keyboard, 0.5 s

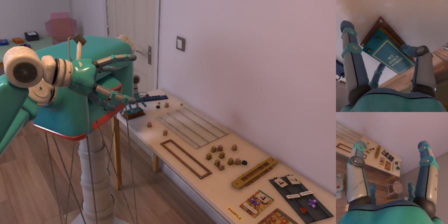R -101 278 609, 82 34 46, 44 15 -89, 126, tips 0 -73 123, 72 0 123, 0 72 123, -72 0 123. L -177 861 1502, 0 100 -2, 60 -2 -80, 54, tips 0 34 124, 89 0 115, 0 -33 123, -90 0 113. Base. Camera 898, 2 50 87, 100 -5 0

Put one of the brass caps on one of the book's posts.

L> z14 thumb 0 6 0 index 5 0 -5 middle 0 -5 0 ring -5 0 -3
